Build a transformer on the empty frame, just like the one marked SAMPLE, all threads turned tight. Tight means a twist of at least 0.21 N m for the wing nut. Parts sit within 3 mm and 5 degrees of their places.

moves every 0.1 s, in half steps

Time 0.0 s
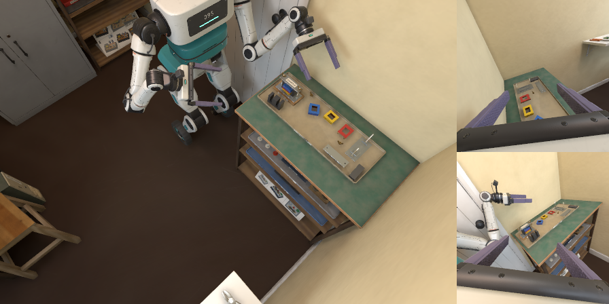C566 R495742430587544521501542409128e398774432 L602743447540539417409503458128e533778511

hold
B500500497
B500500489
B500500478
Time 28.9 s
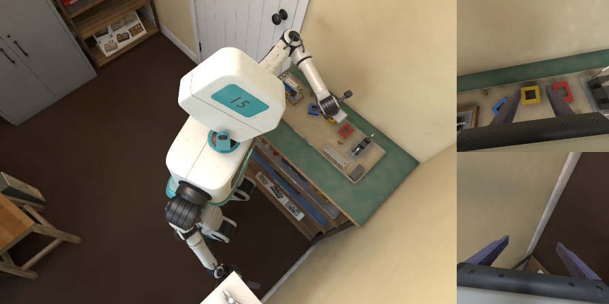C566 R529905250562577485435562544128e459795299 L628794430543583535564500423067e564722470

L488506518499500503500
hold
hold
hold
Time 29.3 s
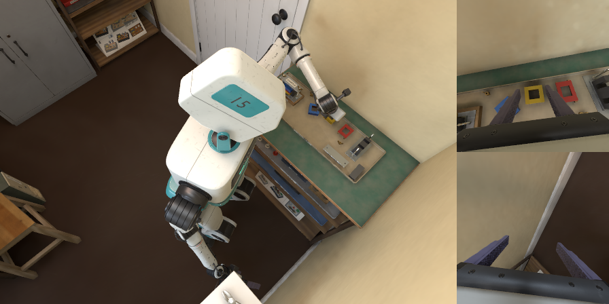C566 R529905250562577485435562544128e459795299 L627795432542584535564500423067e562721471

hold
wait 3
L503518501
L503534501
L502534499
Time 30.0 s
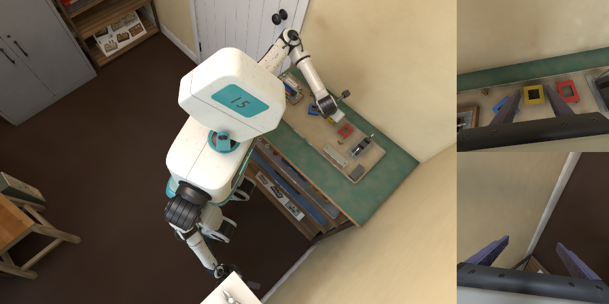C566 R529905250562577485435561544128e460795299 L628799432542584535564500423067e563722471

L501524497
L500516500
L500512500
L500506500
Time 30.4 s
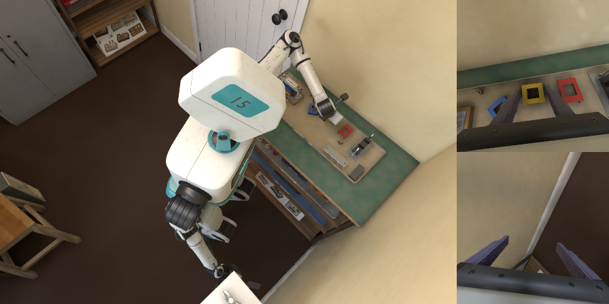C566 R529905250562577485435562544128e460795299 L628803432542584535564500423067e564723470

hold
hold
L500500500500500500482
hold
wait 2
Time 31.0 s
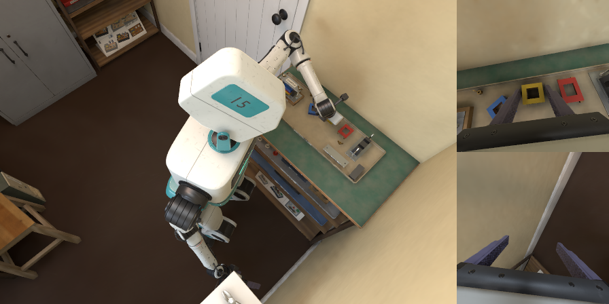C566 R529905250562577485435562544128e460795299 L628803432542584535564500423059e564723470

hold
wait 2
L500500500500500500492
L500494500
L500484500
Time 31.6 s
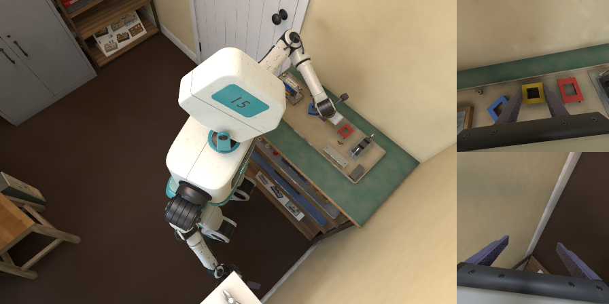C566 R529905250562577485435561544128e459795299 L628802432542584535564500423055e564723470

L503470497
L506458489
L518452471
L534452447500498500500
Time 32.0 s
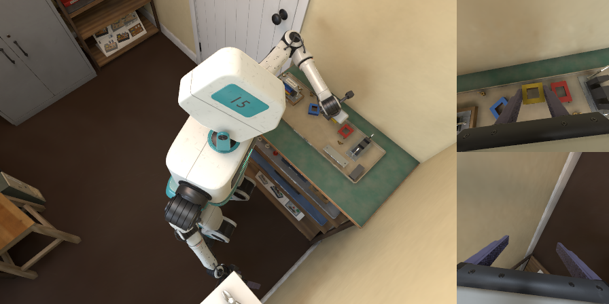C566 R529905250562577485435562544128e459795300 L631793427542584535564500423055e565723469

L548456433e562524451
L551464425e566520440
L550468423e565516432
L550470423499498498500
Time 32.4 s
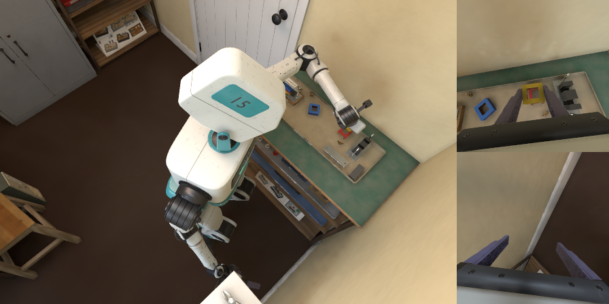C566 R529905250562577485435561544128e459795300 L642785410541584536565501424055e579728456

L550470423
L550470423
L548484428500498500500
L539510438
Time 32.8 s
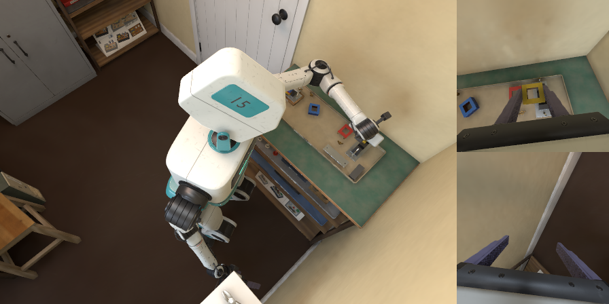C566 R529905250562577485435561544128e459795300 L652781394539584536567501426055e591730438

L526528459501500497500
L511534485
L502526499
L499512503
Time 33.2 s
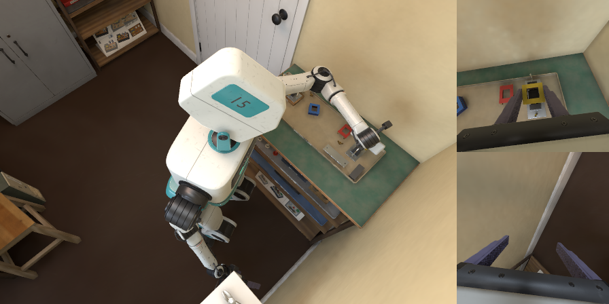C566 R529905250562577485435561544128e459795300 L655787390541584537567500425055e592733432

hold
hold
hold
L500504500
L502508499
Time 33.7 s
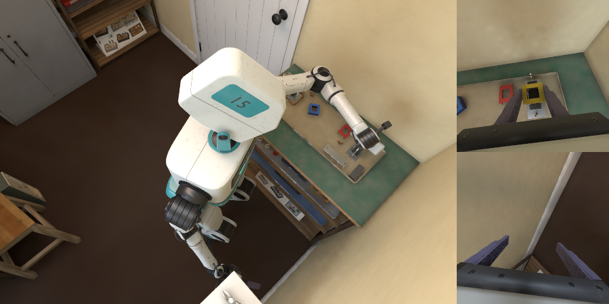C566 R529905250562577485435562544128e459795300 L655788390541584536567500425055e592733432

L502510499
L500508500
L500506500
L500504500
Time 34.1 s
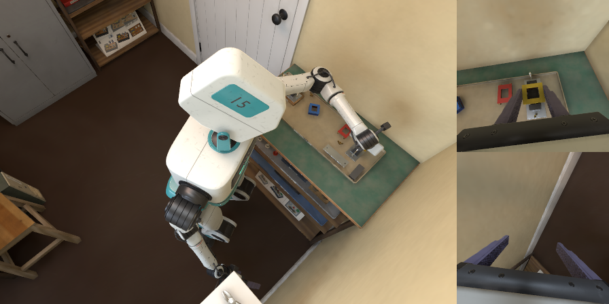C566 R529905250562577485435562544128e459795300 L655790390541584536567500425055e592734432

L500502500
hold
hold
L500514500
L500530500
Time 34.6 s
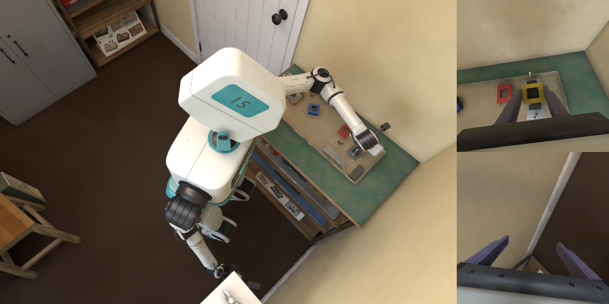C566 R529905250562577485435562544128e459795300 L655791390541584536567500425055e592734432

L500534500
L498528501
L500522500
L499514498
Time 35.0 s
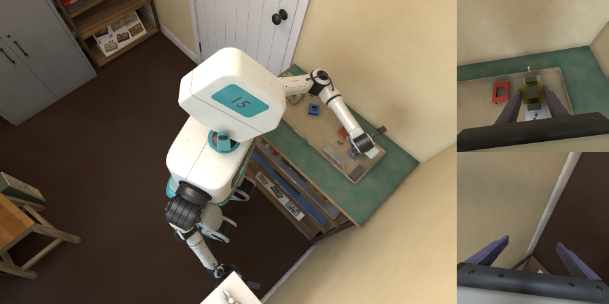C566 R529905250562577485435562544128e459795300 L655798390541584536567500425055e592737432

L500506500
hold
L500500500
hold
L500500500500498500519
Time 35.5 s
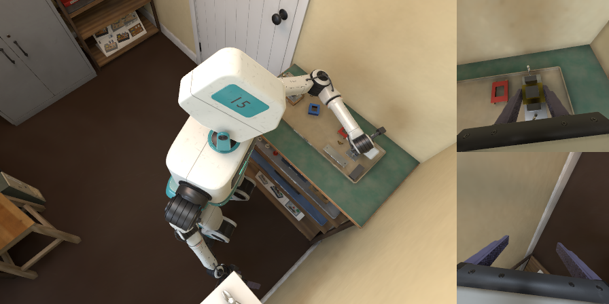C566 R529905250562577485435562544128e459795300 L655799390541584536567500425055e592737432

hold
L500500500500500500500
hold
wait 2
L500498500
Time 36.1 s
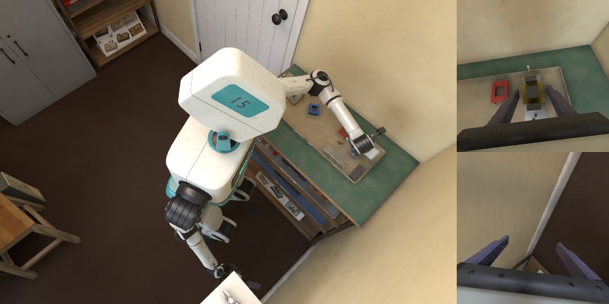C566 R529905250562577485435562544128e459795300 L655799390540584537567500426074e592737431

L500488500
L500476500500502500500
L500462500500510500500
L499456503500520500500
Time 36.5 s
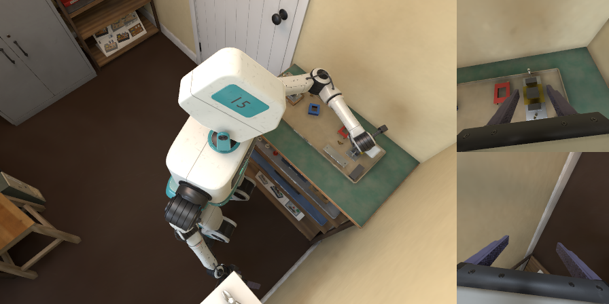C566 R529905250562577485435561544128e459795300 L655794390542584535564500423074e592735433

L498462510500534500500
L494472518500548500500
L488482524498554501500
L486492528499554503500
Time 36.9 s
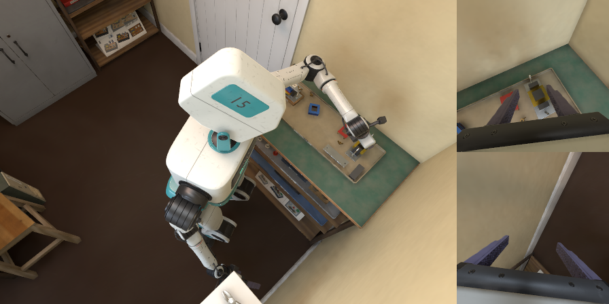C566 R529905250562577485435562544128e459795300 L653787394551584519536500407074e585730448

L486496528500554500500
L486498528500554500500
L484498528500554500500
L483498527500554500500
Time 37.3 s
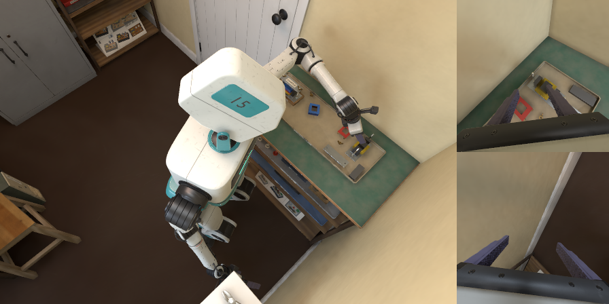C566 R529905250562577485435562544128e459795300 L650786400555584497495500400074e571725464

L481500527501554502500
L481500527501554502500
L481502527498554501500
L479506528498556501500
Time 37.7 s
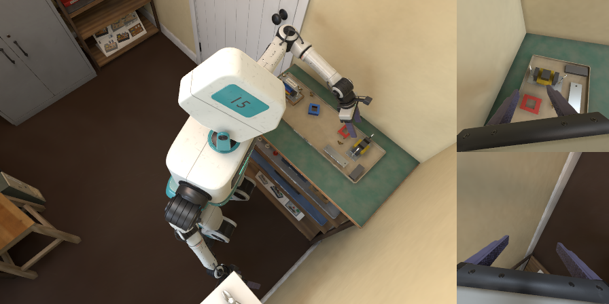C566 R529905250562577485435562544128e459795300 L646787406548584476455500411074e559718473

L482514525500556500500
L484526518500552500500
L490534508500534500500
L496534502502516499500
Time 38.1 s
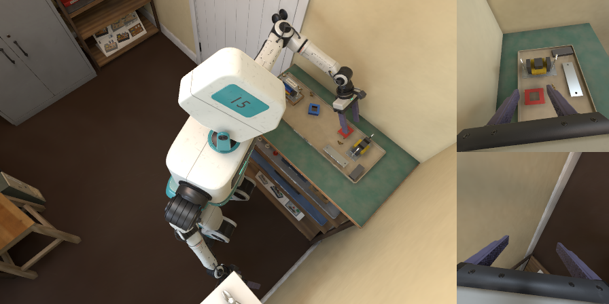C566 R529905250562577485435562544128e459795300 L643791411537584460427499431074e555716475

L497522499
L497508499500502500500
hold
hold
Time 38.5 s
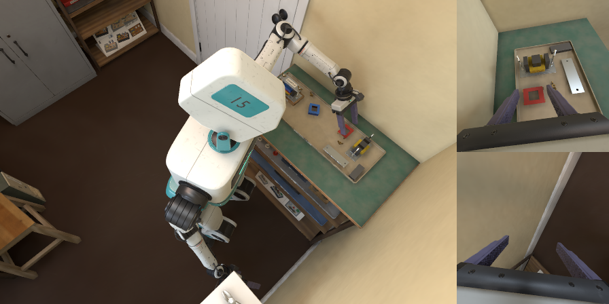C566 R529905250562577485435562544128e459795300 L642794410536584459425500434074e556717475

L502520499
L502536499
L502536499
L503524501
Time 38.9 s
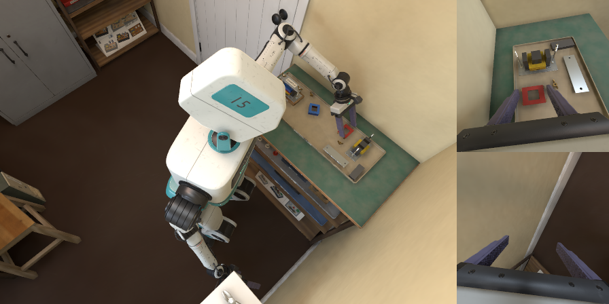C566 R529905250562577485435561544128e459795300 L643800410536584459425500434074e558718474

L501516502
L500510500
L499506498
L500502500
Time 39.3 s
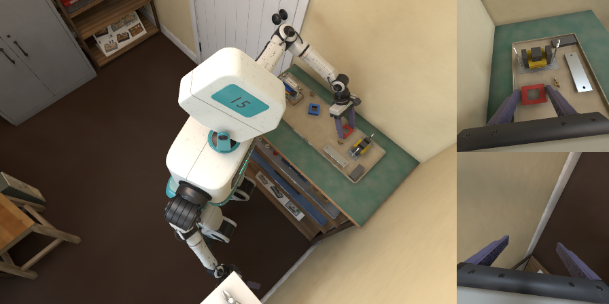C566 R529905250562577485435562544128e459795300 L643803410536584459425500434074e558719473

hold
hold
L500500500500498500484
hold
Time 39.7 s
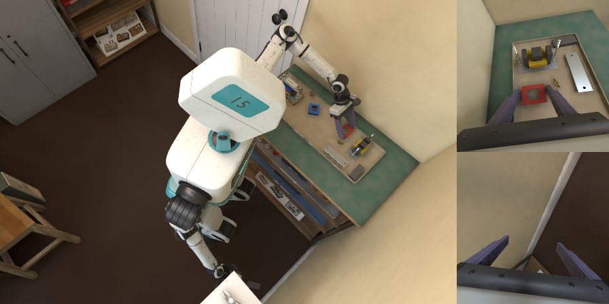C566 R529905250562577485435562544128e459795300 L643803410536584460426500433072e558719473

hold
hold
L500492500
L500482500500500500495
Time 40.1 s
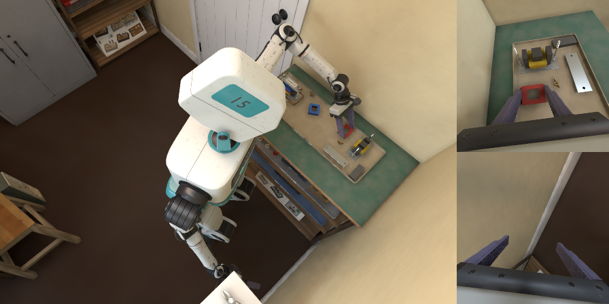C566 R529905250562577485435562544128e459795300 L643802410536584460426500433061e558719474

L500468500500496500500
L502456499500486500500
L507456495500474500500
L512462488500458500500
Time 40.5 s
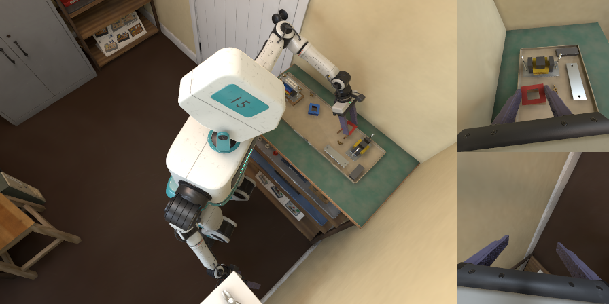C566 R529905250562577485435562544128e459795300 L644793410542584466437500423061e556717475

L516470482500448500500
L519478477500446500500
L522482474500446500500
L521484472500444500500
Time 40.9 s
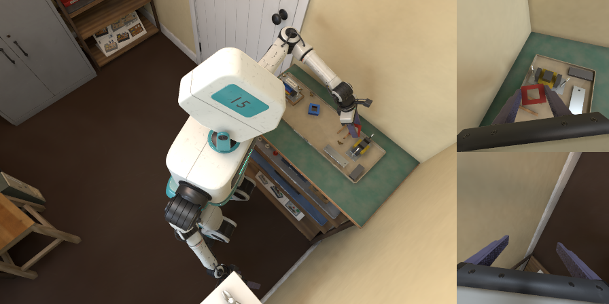C566 R529905250562577485435561544128e459795300 L648788404552584485473500404061e562720471

L519484473500444500500e561522459
L519486473500444500500
L520484474500446500500
L515488474500446500500
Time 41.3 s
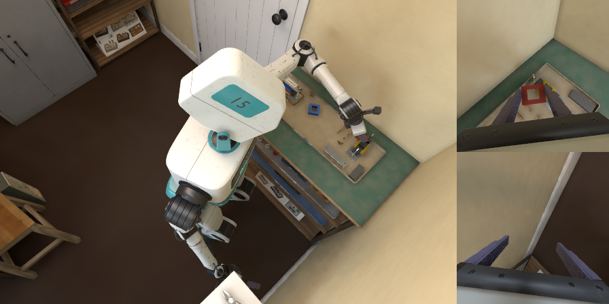C566 R529905250562577485435561544128e459795300 L652785398554584508514500401061e576726460

L515488474500444500500
L514490472500444500500
L510498472500446500500
L510510476501446497500
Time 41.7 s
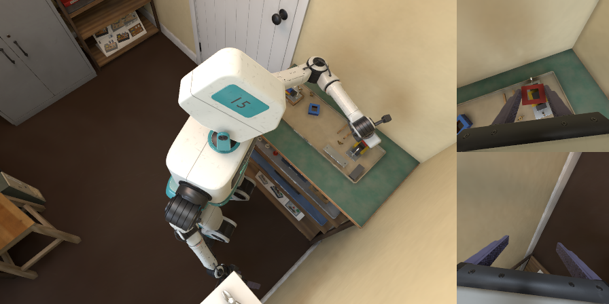C566 R529905250562577485435561544128e459795300 L655783392546584529554500416061e589730442

L506524484501458497500
L501534493500478500500
L500528500500492500500
L500514500
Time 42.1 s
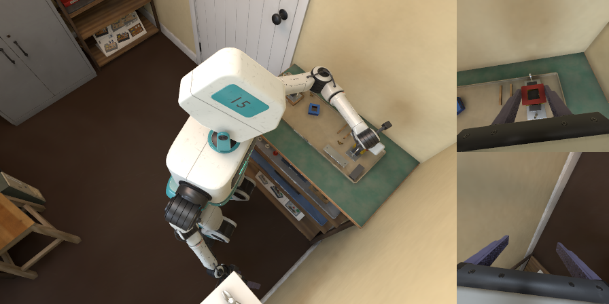C566 R529905250562577485435561544128e459795300 L655789391541584536567500425061e592733432

hold
hold
hold
L498504501
L498508501498498501500
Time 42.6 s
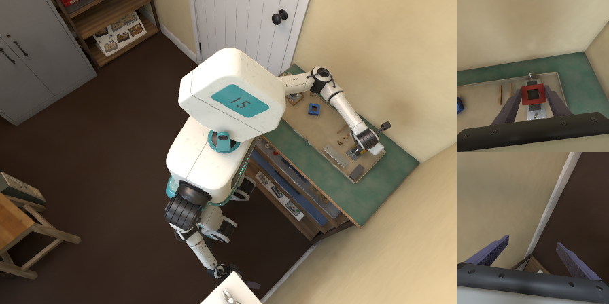C566 R529905250562577485435562544128e459795300 L655790391541584536567500425061e592734432

L498510501
L500508500
L500506500
L500506500
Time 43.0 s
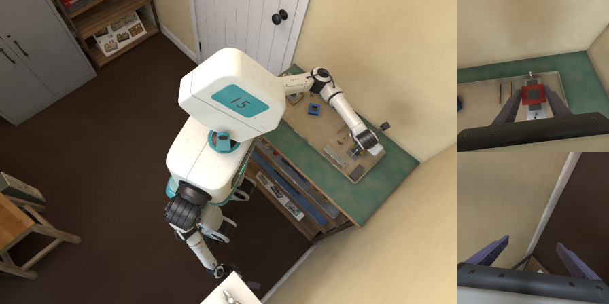C566 R529905250562577485435562544128e459795300 L655792391540584536567500426061e592734433

hold
L500502500
hold
hold
L500512500
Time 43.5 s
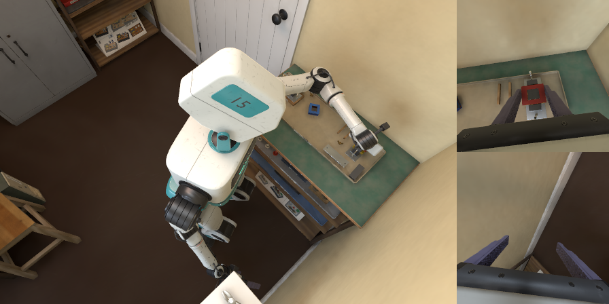C566 R529905250562577485435562544128e459795300 L655792391540584536567499426061e592735433

L500522500
L500522500
L500514500
hold
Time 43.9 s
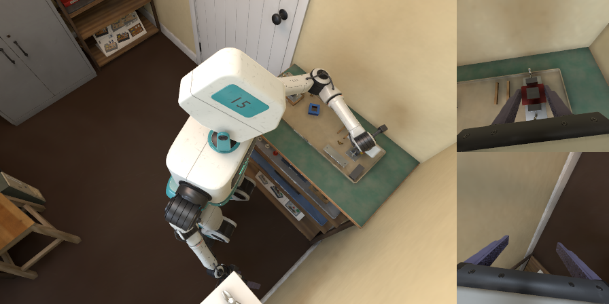C566 R529905250562577485435562544128e459795300 L655796391540584536567500426061e592736432

L500502500
hold
hold
L500500500500500500512
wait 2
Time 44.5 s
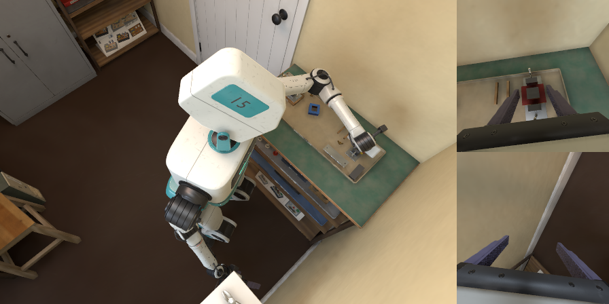C566 R529905250562577485435562544128e459795300 L655796391540584536567500426073e592736432

hold
L500498500
L500488500
L500476500
L498458501500504500500
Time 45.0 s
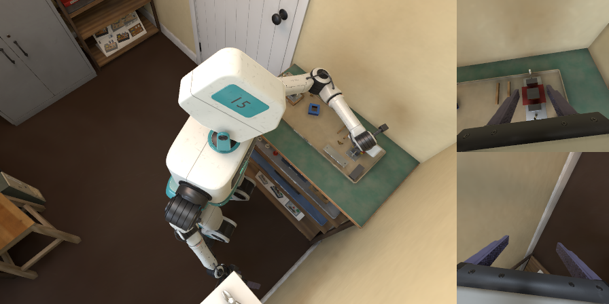C566 R529905250562577485435562544128e459795300 L655794391540584536567500426073e592735432

L491448510501510502500
L471460534499522503500
L448480558495534504500
L437500572496538506500
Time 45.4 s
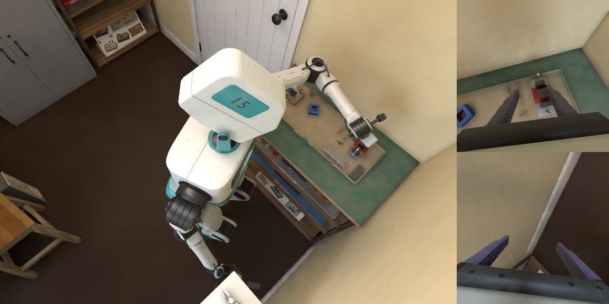C566 R529905250562577485435562544128e459795300 L649786398544585528554500416073e586731446

L432514571499538507500
L432520571499538507500
L432518571497538508500
L430516572497538508500
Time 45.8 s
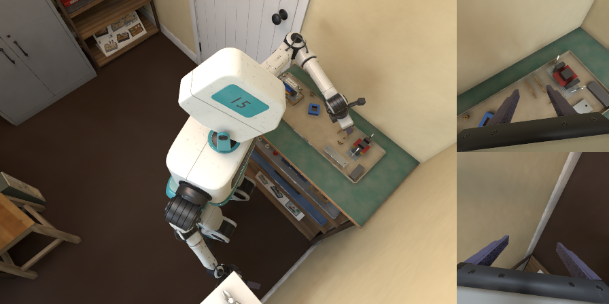C566 R529905250562577485435562544128e459795300 L634789414546588513527500404073e565722469

L430518572499536507500
L432518571499536507500e380440545
L432516571499538507500e382446529
L435516568500536506500
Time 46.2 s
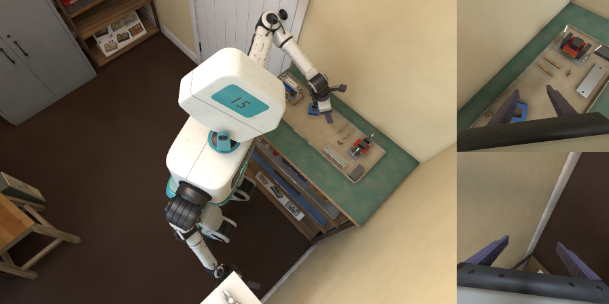C566 R529905251562577485435562544128e459795300 L619793430544590499498500400073e538708480

L442514563500532506500
L455512547500524504500
L470508532501516502500
L485504517501510502500
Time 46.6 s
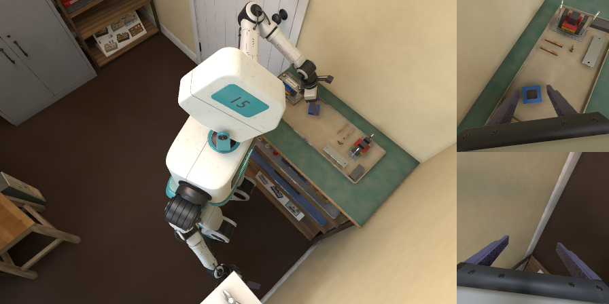C566 R529905250562577485435562544128e460795299 L608795441541591491480499402073e523699481

hold
hold
hold
hold
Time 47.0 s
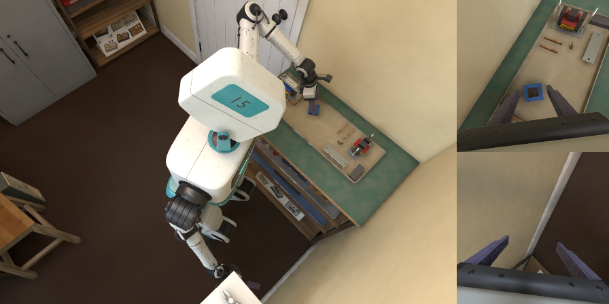C566 R529905250562577485435562544128e460795299 L608795441540591490478499402073e523699480

L500516500501500502493
L502532499
L503534501
L503526501
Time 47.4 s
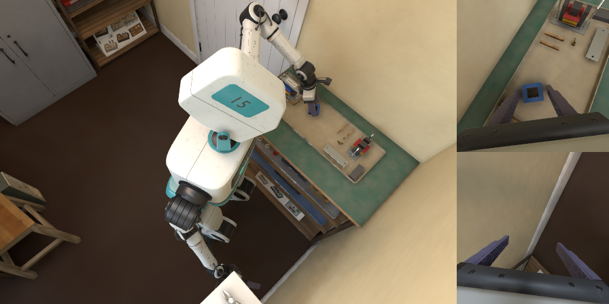C566 R529905250562577485435561544128e460795299 L608801441539592491478499403073e526700481

L500516500
L500512500
hold
hold
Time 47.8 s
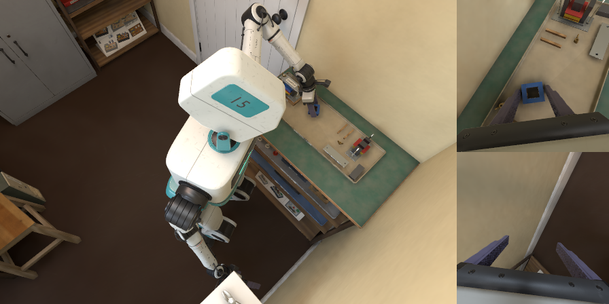C566 R529905250562577485435561544128e460795299 L608803441539592491478499402066e528701481

hold
L500500500502500499482
hold
hold
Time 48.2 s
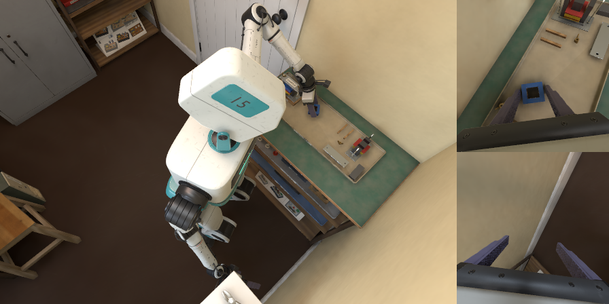C566 R529905250562577485435562544128e460795299 L608803441539592491478500402066e528701481

hold
hold
hold
L503498497500498500492
L511494489500494500500
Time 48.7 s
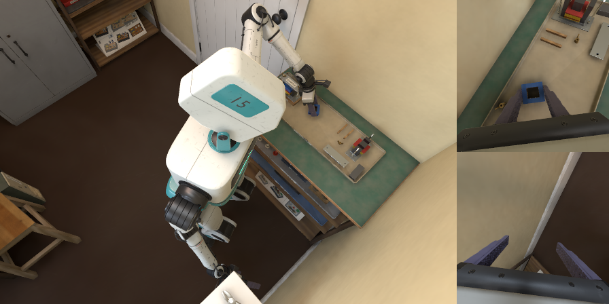C566 R529905250562577485435562544128e460795299 L609803441539592492478500402055e528702481

L523488477500488500500
L533480465499482498500
L543474452499476498500
L555468440500468500500
